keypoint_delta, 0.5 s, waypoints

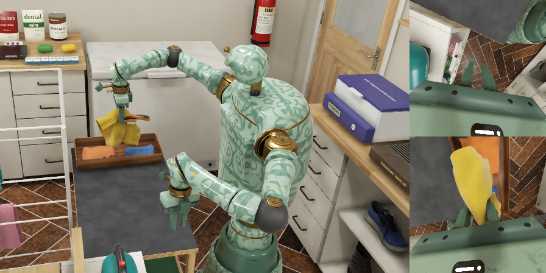R -266 927 1704, 0 100 1, -29 -1 96, 31. L -1 963 1119, 1 100 0, 90 -1 44, 20. Base. Camera 1132, 4 50 87, 100 -8 0

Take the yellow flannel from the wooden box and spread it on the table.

R501499500498501505501501494 L500500500 B500500500
